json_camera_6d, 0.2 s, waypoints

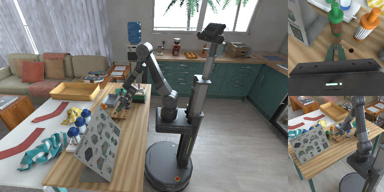R -234 128 1230, -59 80 2, -58 -45 68, 11. Base. Camera 876, 0 -84 -55
{"arm": {"position": [-0.234, 0.128, 1.230], "rotation": [-0.559, -0.392, -0.731, -0.578, -0.447, 0.682], "gripper": 0.011}, "base": [0.000, 0.000, 0.000]}

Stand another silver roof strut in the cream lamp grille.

{"arm": {"position": [-0.234, 0.123, 1.227], "rotation": [-0.554, -0.400, -0.730, -0.578, -0.447, 0.683], "gripper": 0.009}, "base": [0.000, 0.000, 0.000]}
